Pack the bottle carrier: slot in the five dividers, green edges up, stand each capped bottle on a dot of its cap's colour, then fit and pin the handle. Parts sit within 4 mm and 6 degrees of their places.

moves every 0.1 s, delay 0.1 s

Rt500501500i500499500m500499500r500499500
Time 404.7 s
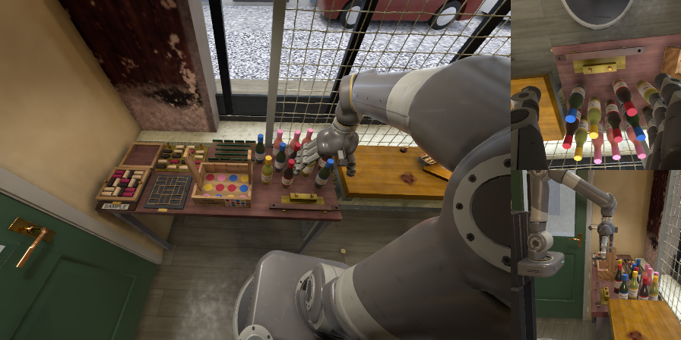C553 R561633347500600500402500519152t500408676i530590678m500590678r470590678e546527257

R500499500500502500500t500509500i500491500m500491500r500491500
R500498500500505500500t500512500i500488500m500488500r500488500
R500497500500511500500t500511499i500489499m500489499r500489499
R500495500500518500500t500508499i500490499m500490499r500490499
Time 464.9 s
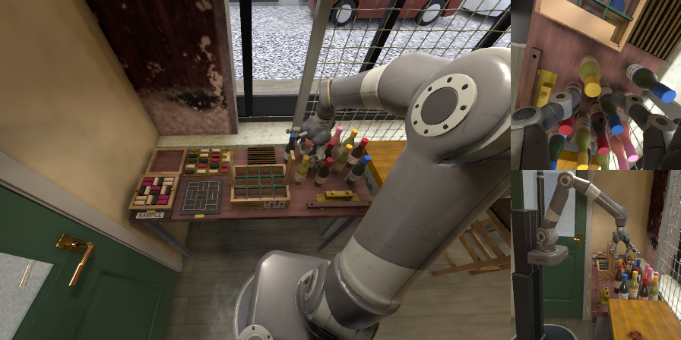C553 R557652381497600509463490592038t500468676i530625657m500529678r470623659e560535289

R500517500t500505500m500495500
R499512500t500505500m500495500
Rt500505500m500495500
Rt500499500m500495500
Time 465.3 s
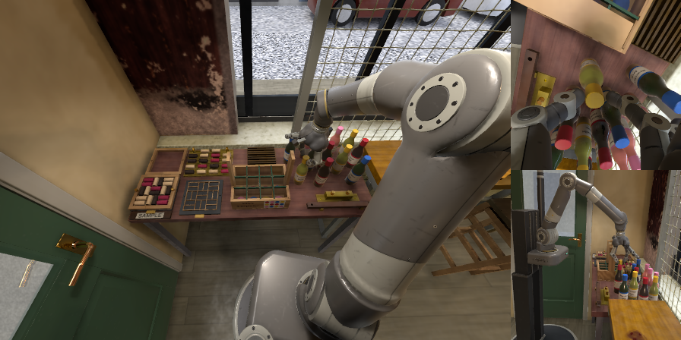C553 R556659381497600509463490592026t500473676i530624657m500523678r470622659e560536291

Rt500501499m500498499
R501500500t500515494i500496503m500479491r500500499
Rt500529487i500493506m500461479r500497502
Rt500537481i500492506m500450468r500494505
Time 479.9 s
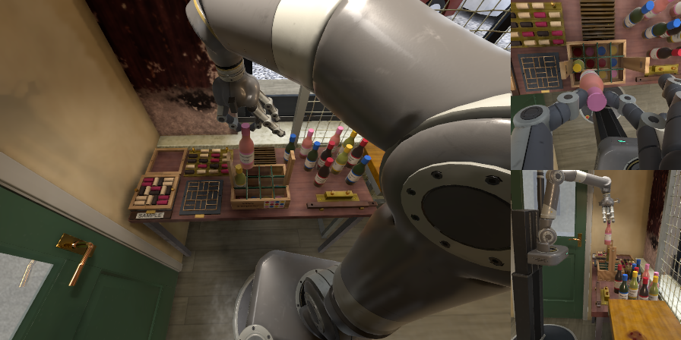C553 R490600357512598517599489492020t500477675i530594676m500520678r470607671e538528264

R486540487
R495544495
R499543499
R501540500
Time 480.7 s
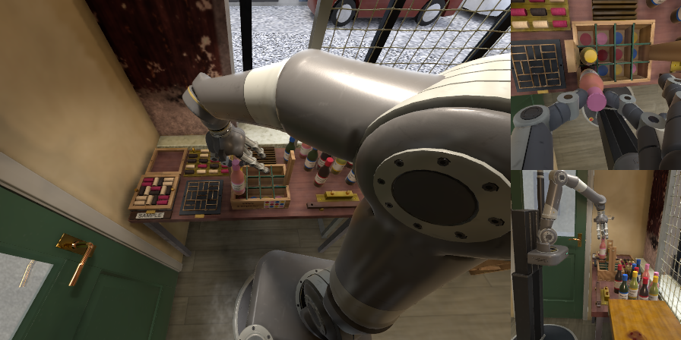C553 R484633351512598516599490492020t500477675i530594677m500520678r470607671e535529270

hold
hold
hold
hold
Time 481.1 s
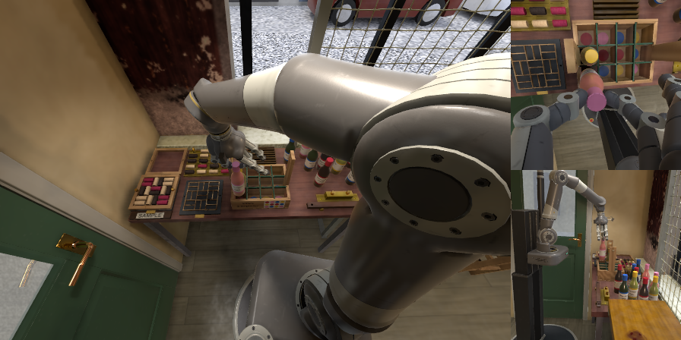C553 R484634351511598516599490492020t500477675i530594677m500520678r470607671e535529270

hold
R501499500
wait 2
R500498500
hold
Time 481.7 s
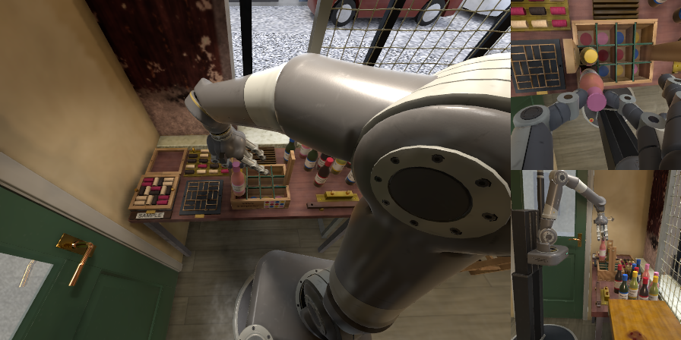C553 R484634352511598516599490492020t500477675i530594677m500520678r470607671e535529270

R500499500
R501503500
R502508500
R502512500
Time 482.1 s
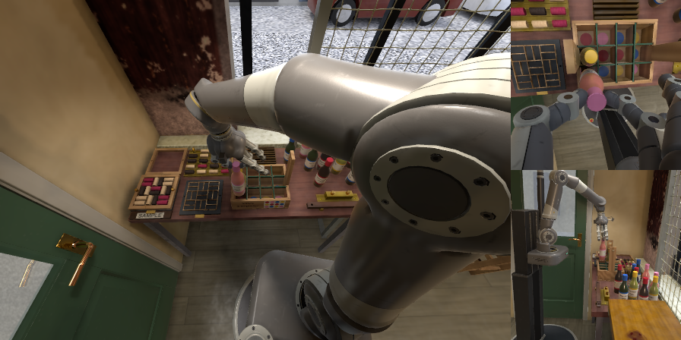C553 R485635352511598516599490492020t500477675i530594677m500520678r470607671e535529271

R501515500
R500517499
R500520499
R500524500
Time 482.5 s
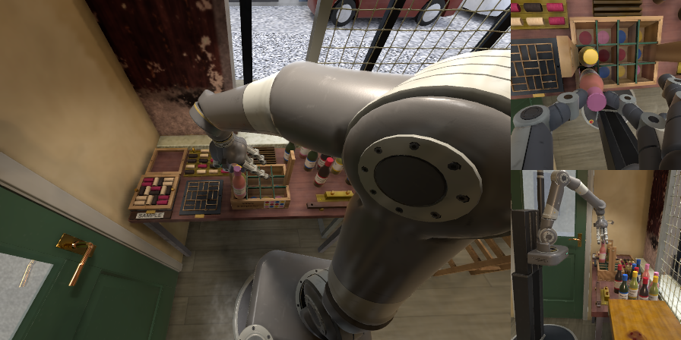C553 R485643352511598516599490492020t500477675i530594677m500520678r470607671e534530274

R500526500
R500523500
R500517500
R500512499
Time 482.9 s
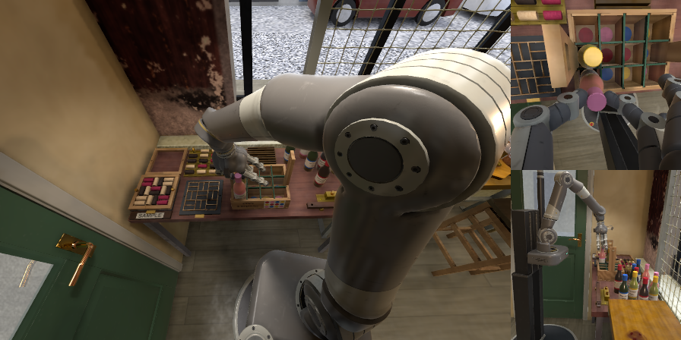C553 R485654352511598516599490492020t500477675i530594677m500520678r470607671e531531279

R500508500t500526488m500458477
R500503500t500509497m500484495
Rt500499500m500501500
Rt500498500m500502500
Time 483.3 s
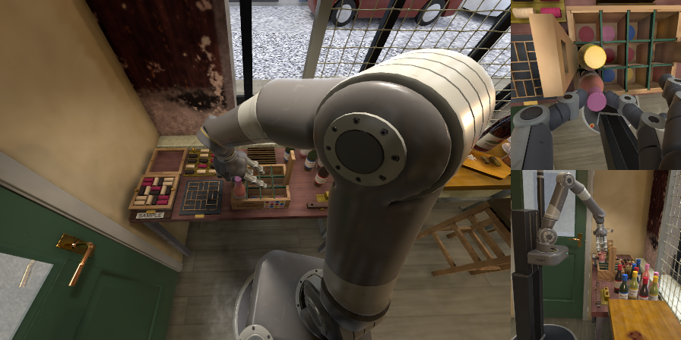C553 R485657352511598516599490492021t500476675i530594677m500521678r470607671e531532280

Rt500498500m500503500
Rt500497500m500503500
Rt500491500i500515492m500509500r500508494
Rt500489500i500519489m500508500r500507495
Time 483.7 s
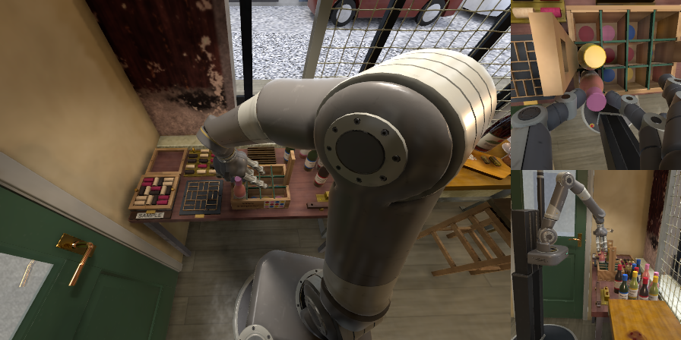C553 R485657352511598516599490492029t500473675i530595676m500525678r470608671e531532280

Rt500493500i500523485m500505500r500513490
R500499500t500498500i500516489
R500494500t500501500i500511492r500506495
R500487500i500505495r500505495
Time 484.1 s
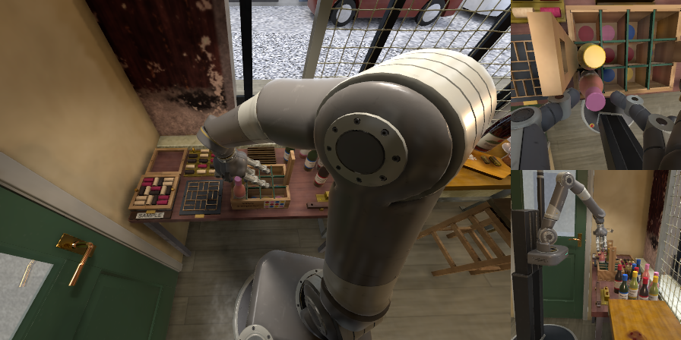C553 R485657352511598516599490492043t500465676i530621661m500531678r470620662e531532280

R501475500i500502498r500505496
R501464501i500502498
R503455502500499500500i500503497
R507451506499497500500i500505496
